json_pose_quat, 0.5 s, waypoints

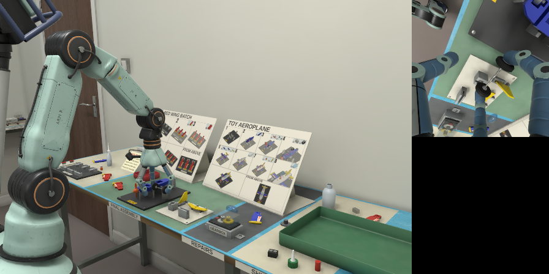R 357 13 78, 1 -1 -100, 100 -1 1, 71, tips 0 -42 146, 39 22 147, -39 22 147. Base. Camera -391 -948 518, 71 67 -21, 69 -73 -2
{"arm": {"position": [0.357, 0.013, 0.078], "rotation": [0.007, 0.712, 0.702, -0.002], "gripper": 0.071, "thumb": [0.000, -0.042, 0.146], "index": [0.039, 0.022, 0.147], "middle": [-0.039, 0.022, 0.147]}, "base": [0.000, 0.000, 0.000]}

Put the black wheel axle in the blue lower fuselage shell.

{"arm": {"position": [0.366, 0.117, 0.079], "rotation": [0.004, 0.712, 0.702, 0.002], "gripper": 0.056, "thumb": [0.000, -0.042, 0.147], "index": [0.027, 0.019, 0.145], "middle": [-0.028, 0.019, 0.145]}}
